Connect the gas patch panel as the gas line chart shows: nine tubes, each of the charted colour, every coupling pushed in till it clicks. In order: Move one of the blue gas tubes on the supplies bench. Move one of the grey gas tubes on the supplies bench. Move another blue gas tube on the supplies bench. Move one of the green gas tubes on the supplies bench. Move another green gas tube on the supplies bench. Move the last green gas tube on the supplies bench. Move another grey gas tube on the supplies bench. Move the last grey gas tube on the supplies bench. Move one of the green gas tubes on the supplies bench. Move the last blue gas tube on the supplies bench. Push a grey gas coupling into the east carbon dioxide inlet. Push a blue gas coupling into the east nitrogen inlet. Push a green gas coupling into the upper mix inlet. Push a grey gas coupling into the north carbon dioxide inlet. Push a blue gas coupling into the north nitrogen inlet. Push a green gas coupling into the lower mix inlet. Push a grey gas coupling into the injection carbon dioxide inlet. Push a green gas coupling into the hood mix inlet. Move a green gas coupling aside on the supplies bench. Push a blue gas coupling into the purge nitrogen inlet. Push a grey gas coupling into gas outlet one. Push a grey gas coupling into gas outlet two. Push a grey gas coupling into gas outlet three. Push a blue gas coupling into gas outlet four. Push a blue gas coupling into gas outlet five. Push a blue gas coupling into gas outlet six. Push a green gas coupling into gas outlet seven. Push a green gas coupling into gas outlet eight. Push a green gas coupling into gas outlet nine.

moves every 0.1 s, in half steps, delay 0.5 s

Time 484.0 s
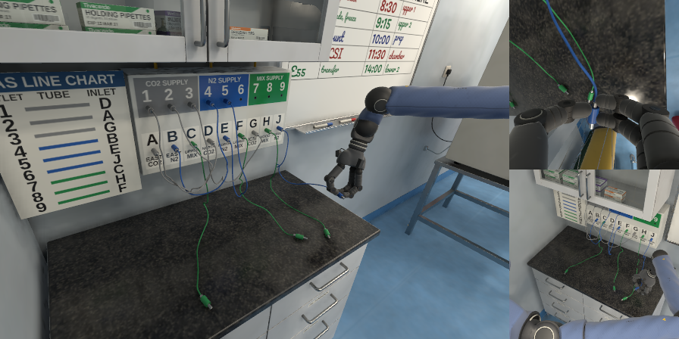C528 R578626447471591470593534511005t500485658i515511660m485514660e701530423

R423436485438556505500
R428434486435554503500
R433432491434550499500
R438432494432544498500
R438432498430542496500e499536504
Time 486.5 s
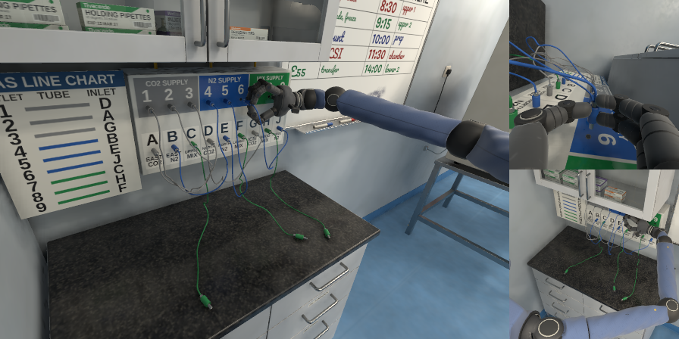C528 R496554464415499448506401491005t500485658i515511660m485514660e666561434

hold
hold
hold
hold
hold
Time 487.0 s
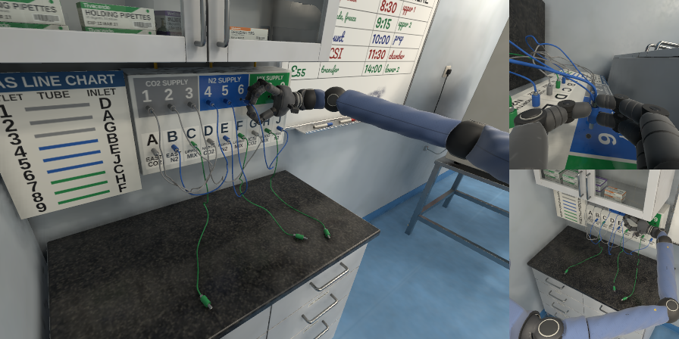C528 R496555464414499449506401491006t500484658i515511660m485514660e666561434

hold
hold
R495496507498498498500
R493496518495498497500
R491496514495500497500
R491496506
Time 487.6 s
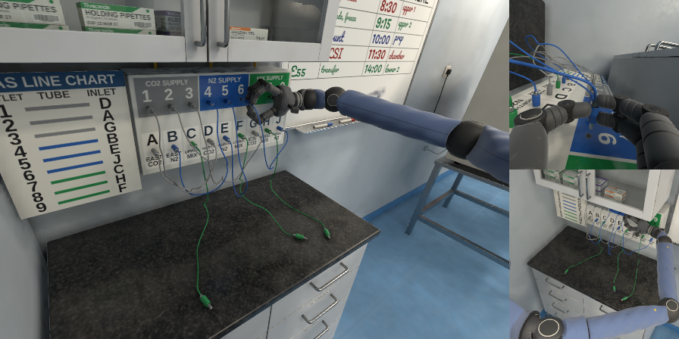C528 R496555464414499449506401491006t500484658i515511660m485514660e666561434

R490496500
R490496500
R491496498
R494496499
R496496501
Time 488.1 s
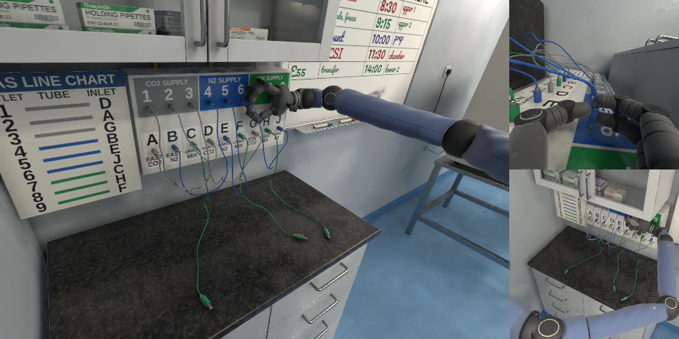C528 R495555467415499448505400494006t500484658i515511660m485514660e662561434

R496496503t500515491i500487492m500487493
R496496503t500517489i500485491m500485492
R497496505t500519488i500484490m500484491
hold
hold
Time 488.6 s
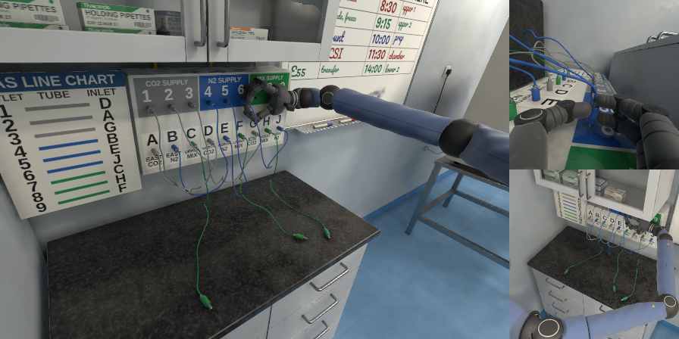C528 R493554468414499448505400494006t500484658i515511661m485514660e660561434

hold
hold
hold
hold
hold
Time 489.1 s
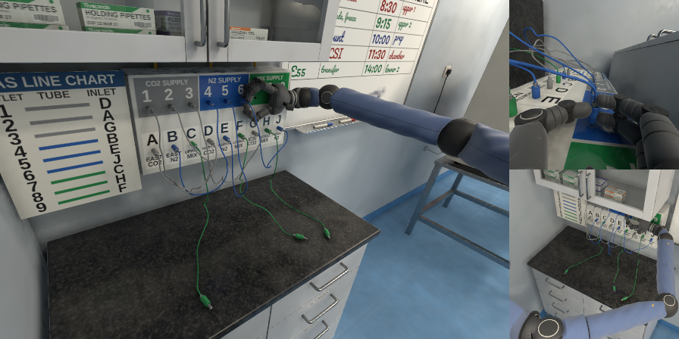C528 R492555469414499448505400494005t500485658i515511660m485514660e659561434

R496498503
R493498507
R491496508
R490496510
R490498512
R488498513
hold
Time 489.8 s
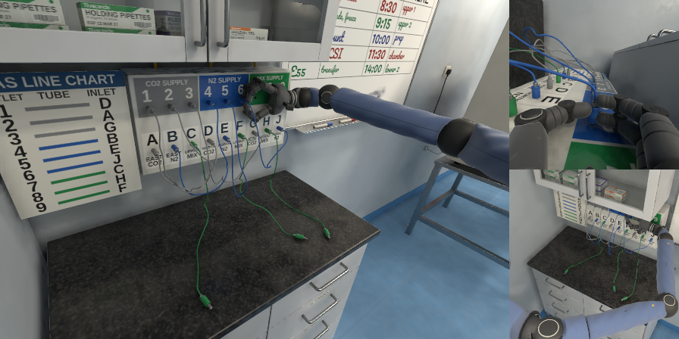C528 R492555469414499448505400494005t500485658i515511660m485514660e658560434

hold
hold
R495498505t500516490i500486492m500486492
R496496501t500507495i500496496m500495496
R498496500t500496500i500506500m500504499
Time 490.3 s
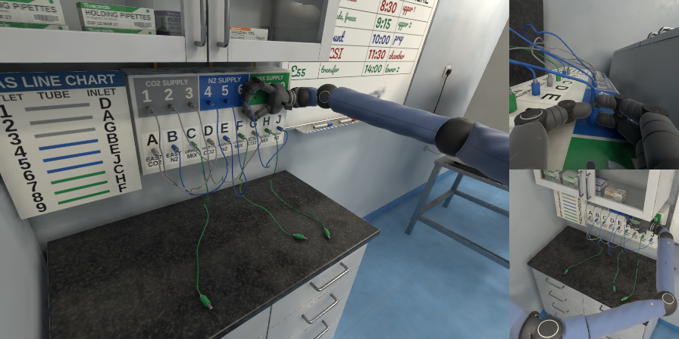C528 R492554471414499448505400494005t500485658i515511660m485514660e657560434

Rt500492501i500510500m500508500
R500496498t500492501i500510501m500508500
R505496497m500507501
R516494499t500498500i500502500m500507501
R527494501
R545496491t500501500m500501501
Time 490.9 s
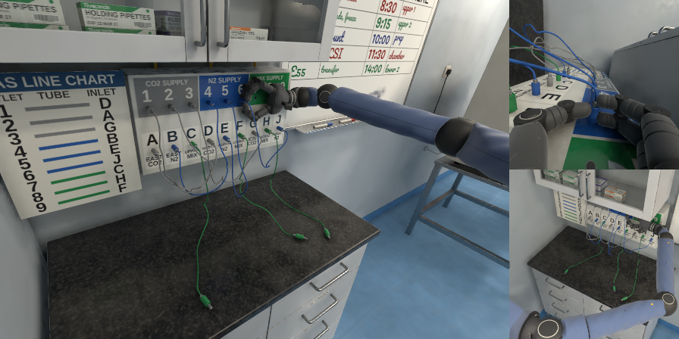C528 R491555471414499449505400494010t500483658i515514659m485516660e657560435

R559500478t500501500m500498500
R573502456e581510487
R578506435502498500500m500498500
R578512411508498500500
R562520393519498502500m500499500
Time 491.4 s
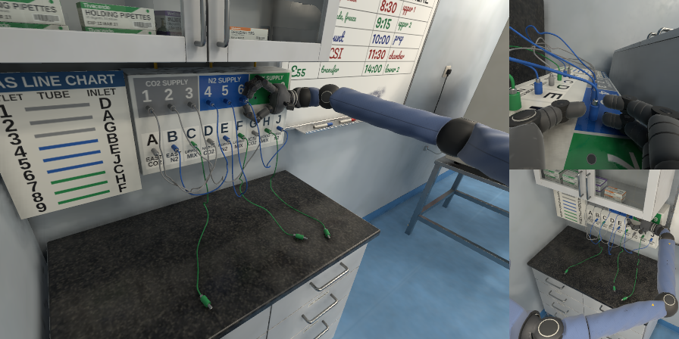C528 R495555472414499449505400494025t500476659i515522660m485524660e662561434

R527534382538496506500
R489548378555494509500
R461558381568490511500e497466505
R448562388575486509500e475456509
R443562391579480508500
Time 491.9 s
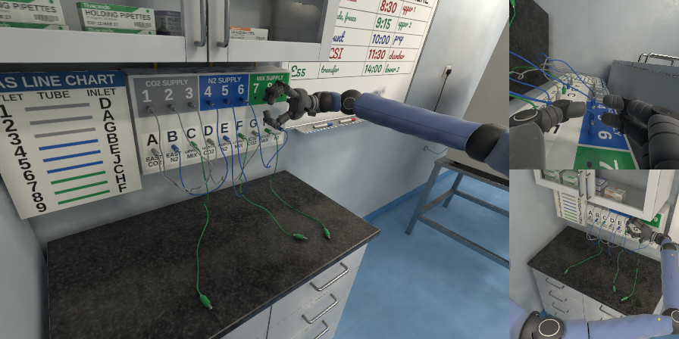C528 R514557457414501449505401490023t500477659i515522660m485522660e688562429

R444564395579476508500
R440564396581470508500
R441566400583466507500e416450519
R439566400583460507500e404438518
R442568406583454505500
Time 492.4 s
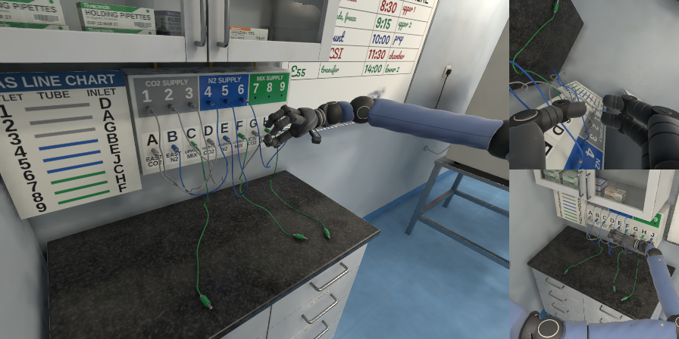C528 R509572427417521448518422441023t500477659i515522660m485522660e688554430

R445566409580448502500
R448564415578444500500
R453562420573440497500
R458558425571436496500e353412481
R464554432566432493500e349418472
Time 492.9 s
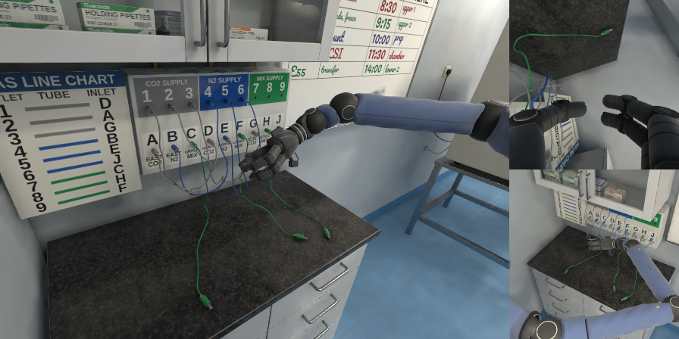C528 R495591401429550450547481414023t500477659i515522660m485522660e665541434

R468550435559432490500e349460470
R473548440552430487500e351496469
R475542446548428486500e350484457
R475538450543430483500e351450439
R478534451539430480500e354438426
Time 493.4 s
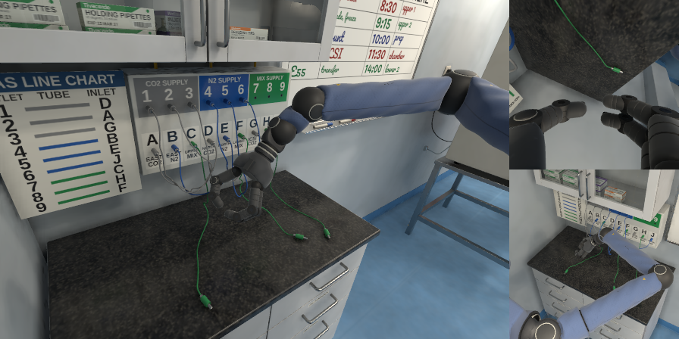C528 R483609381452579461585530456023t500477659i515522660m485522660e629521430

R481532457534432479500e361444418
R484534460528434478500e368454413
R485538468522444479500
R489540478515460485500
R493534487509478492500
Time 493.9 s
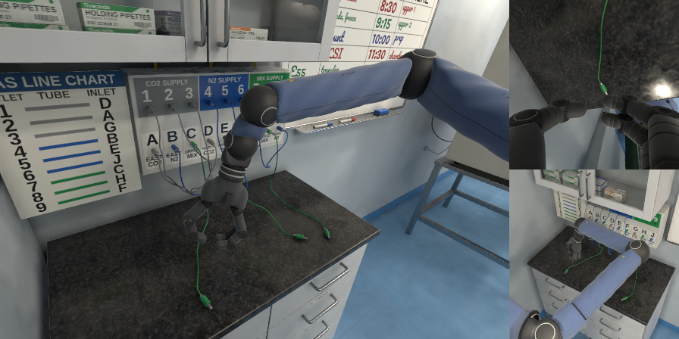C528 R478622368482596478593524529023t500477659i515522660m485522660e592512417

R499518494504490497500
hold
hold
hold
hold
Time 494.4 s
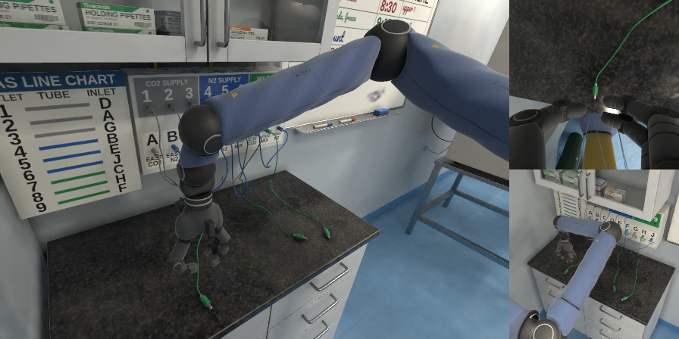C528 R475633361505600495568501573023t500477659i515522660m485522660e567505399

hold
hold
R500498498
hold
hold
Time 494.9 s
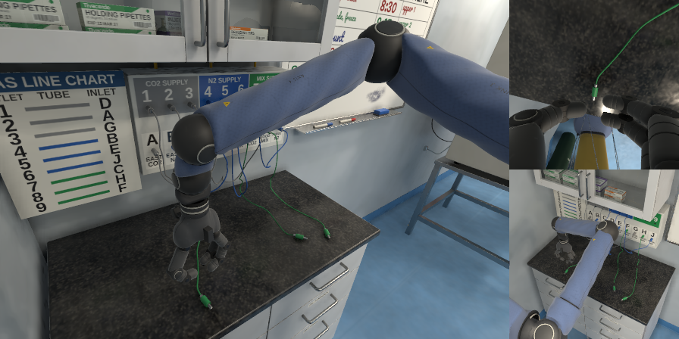C528 R474633361505600495567500574023t500477659i515522660m485522660e566506399

R502518498500502500500
R504540497500506500500
R504562499500506500500
R504574499502506500500
R504580499
R502574498500504500500
R502558498
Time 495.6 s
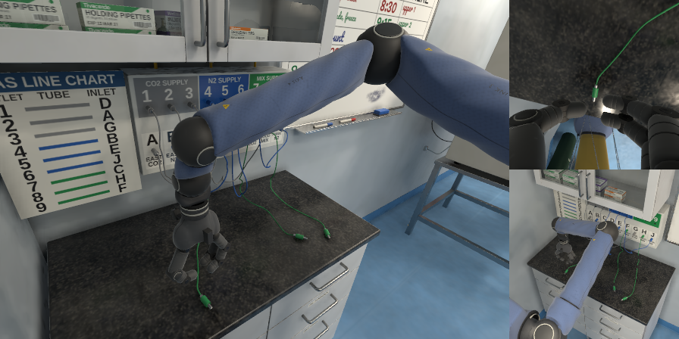C528 R475638361505600495568500573023t500477659i515522660m485522660e566509399

R502542498
R502528498
R500514498
R499506496
hold
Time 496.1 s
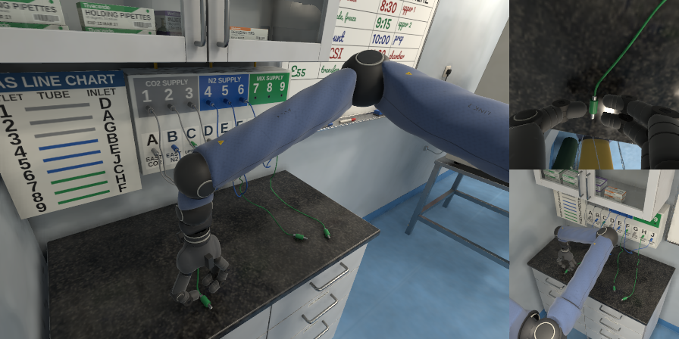C528 R475657361506600495571500570023t500477659i515522660m485522660e562521401

Ri500500501
hold
hold
R503498495500502500500
R505500493t500504500i500496501m500496500
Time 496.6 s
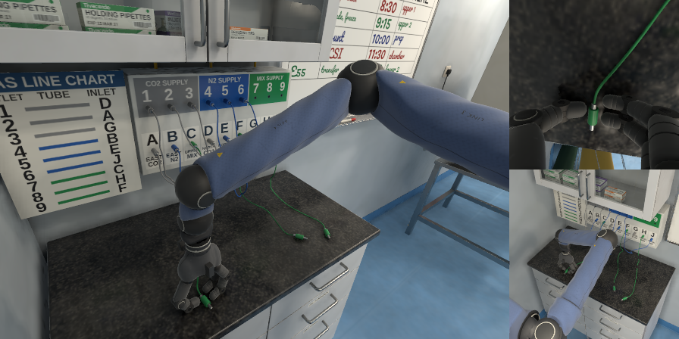C528 R475661361505600495571500570022t500477659i515522659m485522660e562524401

R505500495500502500500t500505500i500496501m500495500
Ri500496501m500495500
Rt500503500i500496501m500495500
Rt500503500i500495500m500495500
Rt500499500i500495500m500499500
Ri500495501m500501500
Rt500503498i500498499m500497498
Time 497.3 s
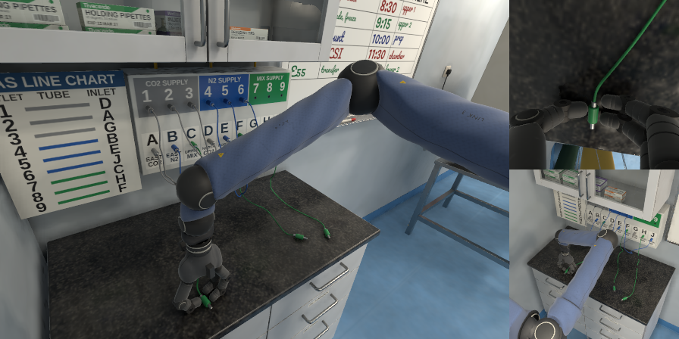C528 R476661361505600495572500569015t500481659i515518660m485518660e562524402

Rt500511494i500494496m500490495
Rt500518490i500489493m500485493
R499498496t500518489i500487493m500484492
R499494496i500487493e497496496
R499488496t500517489
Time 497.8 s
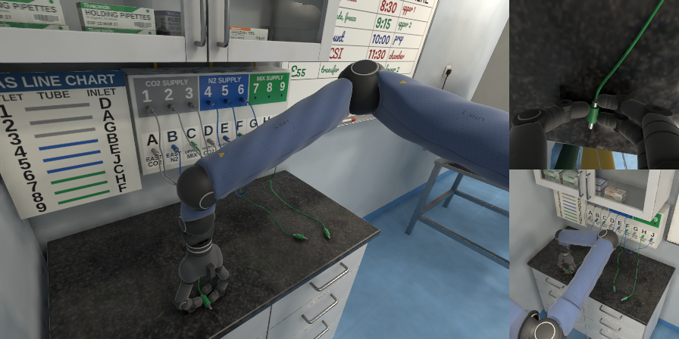C528 R476661361505600495572500569011t500481659i515513660m485516660e562524402

R500476498500502500500t500515492i500489495m500487494
R500462498498504502500t500512493i500491496m500489495
R502442498497514505500
R501424496492526510500t500513493i500490495m500488494
R501398496483544516500
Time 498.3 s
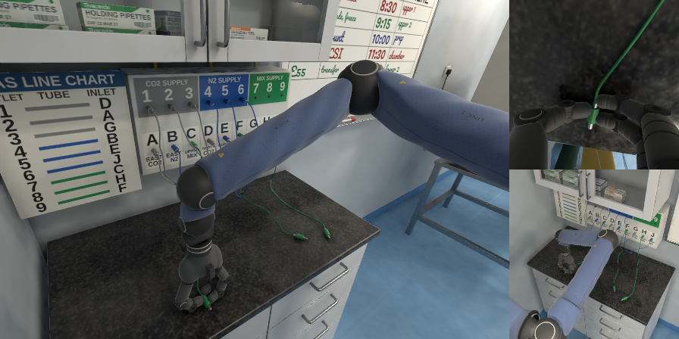C528 R476661360505600495572500569006t500484658i515512659m485513660e562523401

R501378496476562521500t500515491i500488494m500486493
R504366499468572523500t500516490i500487493m500485492e633504573
R506368501461576520500t500518488i500485492m500483491e639518569
R509374513455576518500e644536566
R515386523448576517500e652556563
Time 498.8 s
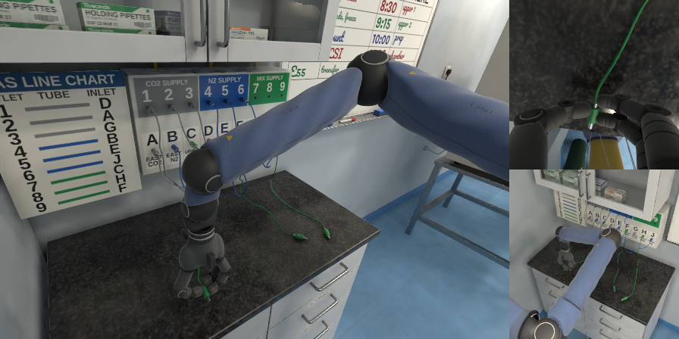C528 R476647360499600491581507558006t500484658i515512659m485513660e574518408

R525396540444574514500e658566555
R535404552439572511500e660576545
R543410563436568507500e665580536
R549414572432564506500e662580522
R555420581429560504500e662582512
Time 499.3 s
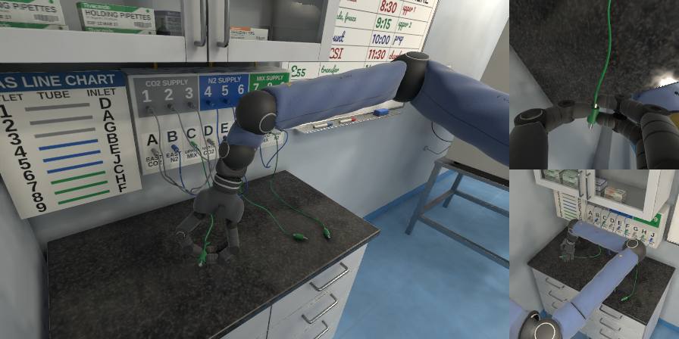C528 R477614361469590471595530491006t500485658i515512659m485513660e609523426

R563426587427554501500e655576501
R568434590426548499500e645570491
R570438594426542499500e638562484
R573442595426536497500
R575444597427532495500
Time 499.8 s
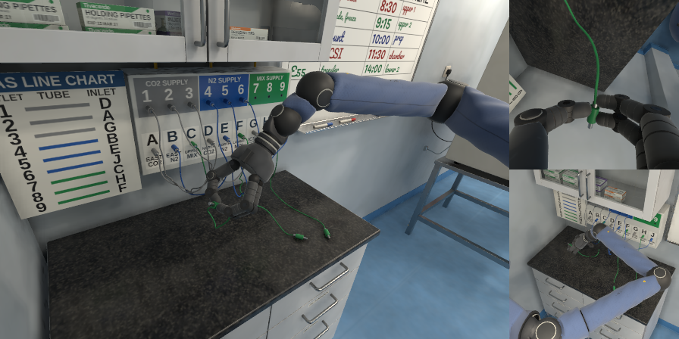C528 R486590377440567456566510426006t500485658i515512659m485513660e650540435

R573450597429528494500
R571452598429522494500
R570452600429518494500e572530473
R568454602431514494500
R563456606433512493500
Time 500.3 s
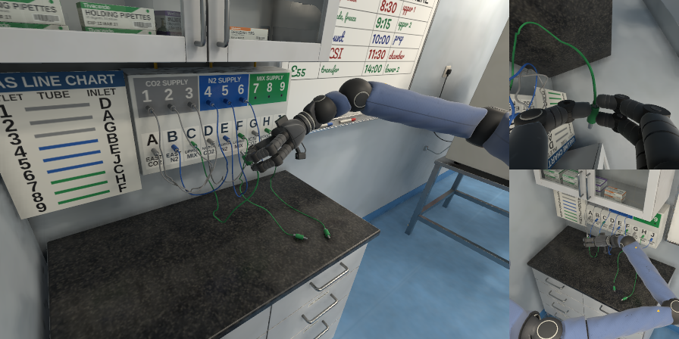C528 R503573401423539449531454417005t500485658i515512659m485513660e682554431

R554460612438508494500
R530468618446504495500
R501476622456502495500
R460490614473502497500e417512531
R431500602
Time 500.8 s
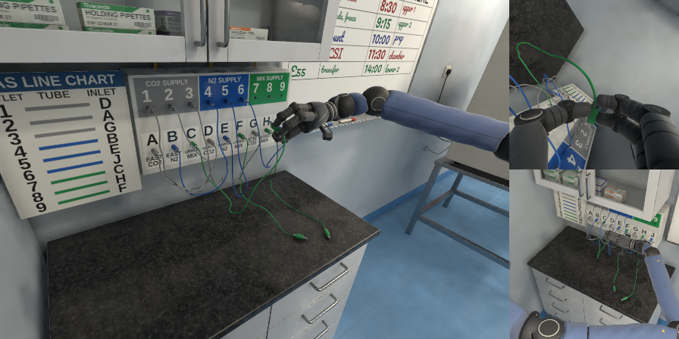C528 R521560428416515448513412455005t500485658i515512659m485513660e700561425

R427504582
R442502565
R463500546500502500500
R475498530
R486498513
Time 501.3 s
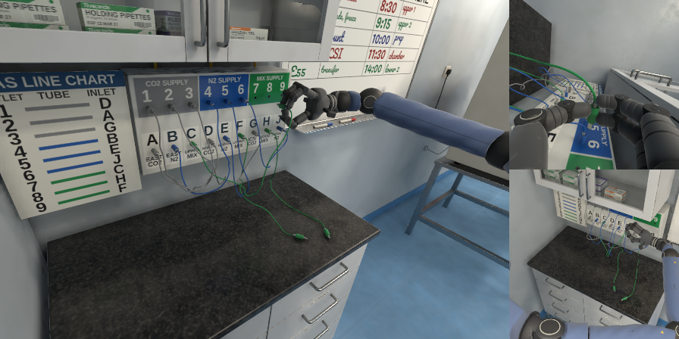C528 R521554459415500448506401490005t500485658i515512659m485513660e686565429

Rt500515491i500488494m500486493
Rt500513492i500490495m500488494
hold
hold
hold
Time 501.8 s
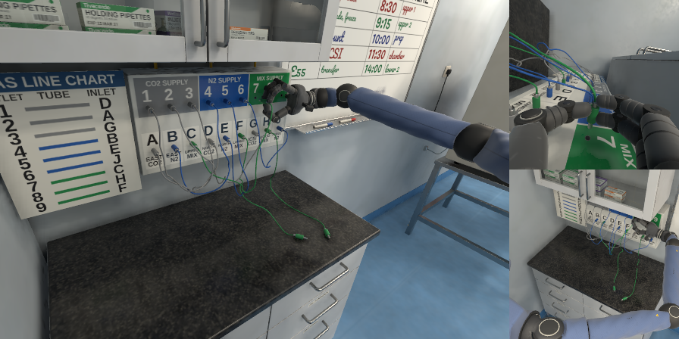C528 R509554473415499448507401491005t500485658i515512659m485513660e671563433

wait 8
R499498506502500502500
R497498515505500503500
R493496514
R491496506
R490496500
R491496498
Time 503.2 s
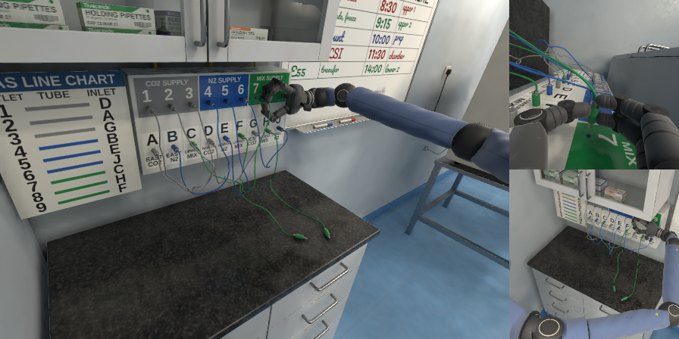C528 R509554473414499448506401491006t500484658i515512660m485513660e670563433

R491496498
R492498500
R494498501
R496496503t500514491i500489494m500487493
R496496503t500516490i500487493m500485492
